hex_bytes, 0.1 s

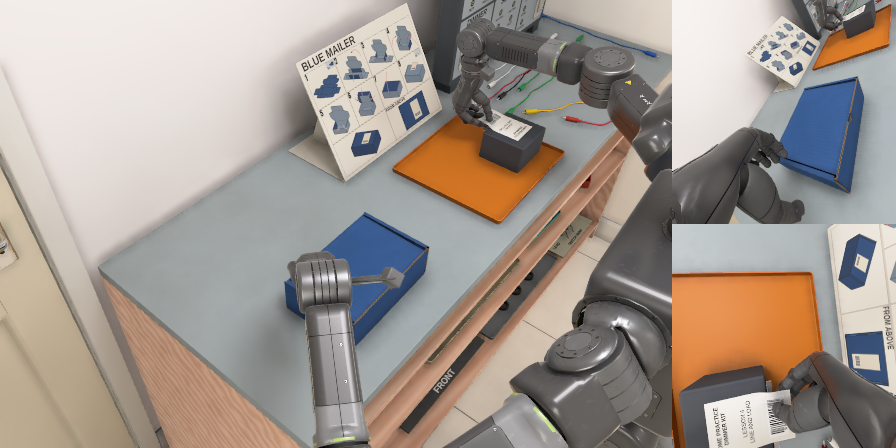R 374 866 1272, 67 74 6, -74 67 -6, 1, tips 15 37 124, 21 52 125, 4 54 125, -12 50 122, -27 51 110. L -18 809 655, -2 99 10, 14 11 -98, 59, tips 15 -10 124, 21 -84 126, 4 -84 125, -13 -85 122, -28 -87 109. Base. Camera 952, 0 69 72, 100 0 0

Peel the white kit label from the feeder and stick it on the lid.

800800800800800800FFF800800800800800800800800800800800800800800800800800800800800800612800800800800800800800800800800800800800800800800800800
